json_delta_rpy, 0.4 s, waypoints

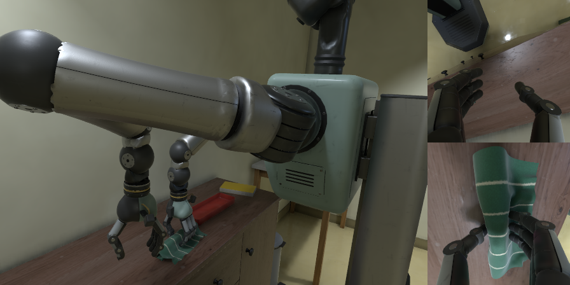R 487 -2 820, -3 -1 -100, -99 -14 3, 34, tips 0 -26 145, 23 25 147, 0 26 147, -23 25 146. L 380 273 953, 0 0 -100, 45 89 0, 57, tips 0 38 145, 23 -37 146, 0 -37 147, -23 -37 147. Base. Camera -110 682 1359, 55 -81 -21, -82 -57 5

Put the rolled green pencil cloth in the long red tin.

{"right": {"position": {"x": 0.4, "y": 0.2, "z": -1.9}, "grip": 0.33, "thumb": {"thumb_x": 0.0, "thumb_y": -4.3, "thumb_z": 0.0}, "index": {"index_x": 0.0, "index_y": 3.2, "index_z": 0.0}, "middle": {"middle_x": 0.0, "middle_y": 3.2, "middle_z": 0.0}, "ring": {"ring_x": 0.0, "ring_y": 2.4, "ring_z": 0.0}}, "left": {"position": {"x": 0.0, "y": 0.1, "z": 0.0}, "thumb": {"thumb_x": 0.0, "thumb_y": 0.4, "thumb_z": 0.0}, "index": {"index_x": 0.0, "index_y": -0.4, "index_z": 0.0}, "middle": {"middle_x": 0.0, "middle_y": 0.3, "middle_z": 0.0}, "ring": {"ring_x": 0.0, "ring_y": -0.4, "ring_z": 0.0}}, "base": {"forward": 0.0, "left": -0.1, "turn_left": 0.0}}
